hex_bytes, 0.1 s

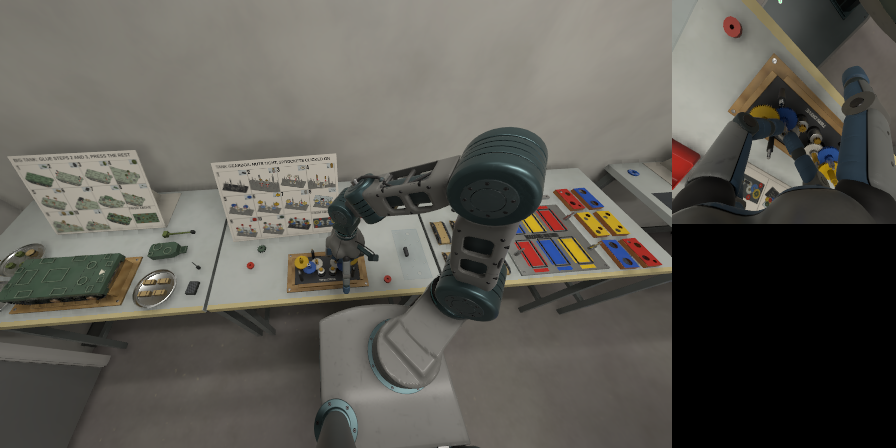R 26 659 328, 0 100 0, -100 0 -5, 6, tips 0 -13 156, 102 0 154, 0 12 157, -102 0 154. Base. Camera 755, 0 82 58, 100 0 0

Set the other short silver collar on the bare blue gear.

801802815800800800FFF800800800800800800800800800800800800800800800
